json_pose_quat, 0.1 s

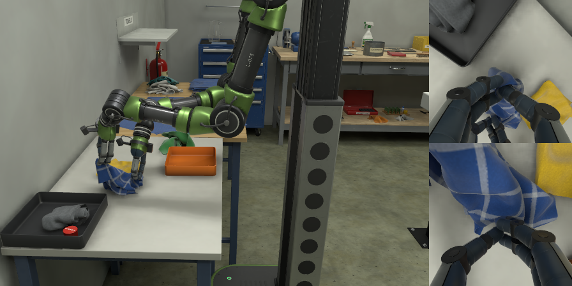R 505 32 54, 17 0 -99, -8 -100 -1, 0, tips 0 -5 145, 12 3 146, -12 4 146. L 603 87 137, 21 0 -98, 52 -85 11, 0, tips 0 6 146, 12 -5 148, -12 -4 147. Base. Camera 221 1305 686, 0 -93 -37, -100 -1 1
{"right": {"position": [0.505, 0.032, 0.054], "rotation": [0.003, -0.996, 0.040, -0.085], "gripper": 0.000, "thumb": [0.000, -0.005, 0.145], "index": [0.012, 0.003, 0.146], "middle": [-0.012, 0.004, 0.146]}, "left": {"position": [0.603, 0.087, 0.137], "rotation": [0.028, 0.957, 0.272, 0.100], "gripper": 0.000, "thumb": [0.000, 0.006, 0.146], "index": [0.012, -0.005, 0.148], "middle": [-0.012, -0.004, 0.147]}, "base": [0.000, 0.000, 0.000]}

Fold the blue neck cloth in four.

{"right": {"position": [0.510, 0.032, 0.039], "rotation": [0.007, -0.997, 0.041, -0.071], "thumb": [0.000, -0.003, 0.144], "middle": [-0.012, 0.002, 0.146]}, "left": {"thumb": [0.000, -0.016, 0.133], "index": [0.012, 0.016, 0.137], "middle": [-0.012, 0.014, 0.138]}}
